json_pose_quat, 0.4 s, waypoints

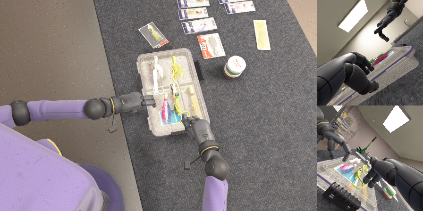R 526 -365 102, 40 33 -86, 67 54 51, 0, tips 44 84 67, 26 41 107, 7 41 107. L 534 -191 48, 46 -46 -76, -54 54 -65, 28, tips 17 -20 106, 26 -63 107, 7 -63 107. Camera 218 -332 1000, 33 10 -94, 45 -89 6
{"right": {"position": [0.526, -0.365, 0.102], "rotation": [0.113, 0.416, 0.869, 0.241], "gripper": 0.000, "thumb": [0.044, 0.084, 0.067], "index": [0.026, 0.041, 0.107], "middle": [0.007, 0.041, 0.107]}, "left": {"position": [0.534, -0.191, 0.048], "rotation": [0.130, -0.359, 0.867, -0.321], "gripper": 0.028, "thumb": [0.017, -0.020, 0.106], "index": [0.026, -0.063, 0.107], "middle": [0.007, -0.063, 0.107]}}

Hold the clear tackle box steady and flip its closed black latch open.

{"right": {"position": [0.523, -0.362, 0.092], "rotation": [0.115, 0.417, 0.868, 0.244], "index": [0.026, 0.040, 0.107], "middle": [0.007, 0.040, 0.107]}, "left": {"position": [0.534, -0.191, 0.042], "rotation": [0.129, -0.363, 0.866, -0.318], "gripper": 0.011, "thumb": [0.017, -0.026, 0.105], "index": [0.026, -0.057, 0.105], "middle": [0.007, -0.059, 0.106]}}
